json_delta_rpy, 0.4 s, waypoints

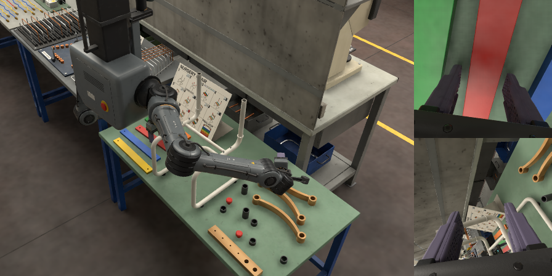R 283 -648 438, 75 50 -43, -29 -34 -90, 56. L 319 164 22, 0 0 -100, -100 -2 0, 56. Base. Camera -779 -1253 1593, 55 52 -66, 71 -71 3

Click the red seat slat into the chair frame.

{"right": {"position": {"x": 0.0, "y": 0.3, "z": 0.2}}, "left": {"position": {"x": -0.7, "y": 0.2, "z": -7.0}, "rotation": {"roll": -0.1, "pitch": 0.0, "yaw": 0.0}, "grip": 0.17}, "base": {"forward": -0.1, "left": 0.0, "turn_left": 0.0}}
